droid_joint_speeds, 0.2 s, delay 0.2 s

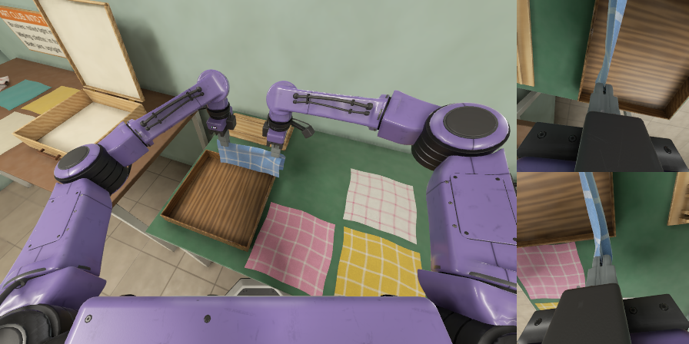R joints 106 20 69 81 -44 -93 10, 549 -59 188, -1 0 -100, 96 -28 -1, 2. L joints 83 23 102 70 -58 -120 -19, 599 119 189, -1 0 -100, -96 27 1, 2. Torso joints 757. Base. Head 0 55. Camera 122 0 682, 57 0 -82, 0 -100 0

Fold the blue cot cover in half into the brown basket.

[-0.10, -0.36, -0.02, -0.49, 0.08, -0.01, -0.05, 0.96, 0.00, -0.05, 0.00, -0.36, -0.11, 0.09, -0.44, 0.96, 0.000, 0.000, 0.000, 0.00, 0.00, 0.00]
